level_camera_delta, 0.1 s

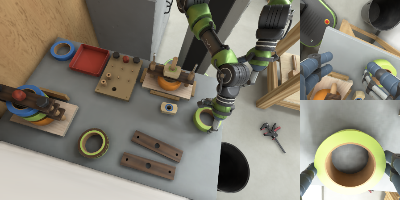R 289 666 235, 0 100 1, 6 -1 100, 104, tips 0 -61 146, 12 60 147, -12 61 147. L 399 568 377, -11 99 -9, 8 -8 -99, 57, tips 0 37 145, 12 -36 147, -12 -37 147. Base. Camera 1521, 5 91 42, 100 -6 0

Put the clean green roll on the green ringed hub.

R499498501500500500483t500520501i500482501m500483501 L500500500500500500501t500500500i500499500m500500500 B500500500
